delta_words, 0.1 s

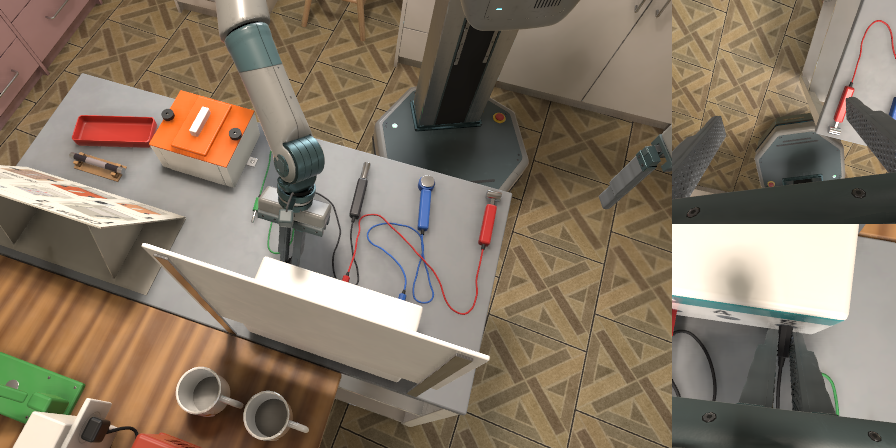R -101 939 343, -13 91 -40, -95 0 31, 13. L 486 664 353, 0 100 0, -100 0 -9, 128. Base. Camera 995, -1 91 42, 100 1 0

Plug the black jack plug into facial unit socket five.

R away 2 tipaway 0 open 17 L right 0 B500500500
